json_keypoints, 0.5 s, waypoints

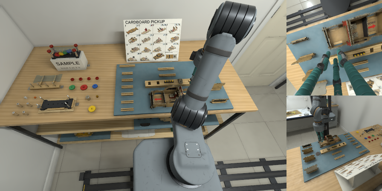R 509 -174 142, -1 2 -100, -44 90 2, 28. Base. Camera 10 164 775, 54 -3 -84, -6 -100 0
{"arm": {"points": [509.8, -175.5, 261.5, 519.2, -195.3, 141.1, 497.9, -151.9, 142.0]}, "base": [0.0, 0.0, 0.000]}

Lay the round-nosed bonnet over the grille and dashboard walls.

{"arm": {"points": [573.6, -259.3, 261.5, 594.0, -270.6, 141.3, 553.1, -244.7, 141.7]}}
